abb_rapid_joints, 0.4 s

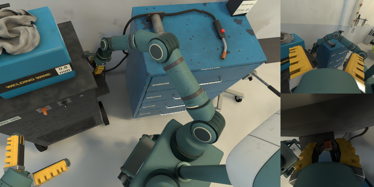R joints 9 57 -5 76 17 35 96, 695 -211 910, 25 38 -89, 84 -54 0, 40. L joints 2 0 -17 102 64 94 71, 440 213 1410, 14 -99 -7, -99 -14 -2, 87. Torso joints 158. Camera 275 157 1887, 11 -37 -92, -83 -55 12
T_ROB_R: MoveAbsJ [9.0,56.7,-5.0,75.6,17.5,35.3,95.7], vmax, fine, tool0;
T_ROB_R: g_MoveTo 40.4;
T_ROB_L: MoveAbsJ [1.9,-0.4,-16.8,102.3,64.5,94.0,71.0], vmax, fine, tool0;
T_ROB_L: g_MoveTo 87.0;
Set_torso [157.8];

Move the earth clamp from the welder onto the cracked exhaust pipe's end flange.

T_ROB_R: MoveAbsJ [8.8,56.1,-5.0,76.1,17.3,35.6,95.5], vmax, fine, tool0;
T_ROB_R: g_MoveTo 30.4;
T_ROB_L: MoveAbsJ [1.9,-0.5,-16.9,102.4,64.5,94.1,71.0], vmax, fine, tool0;
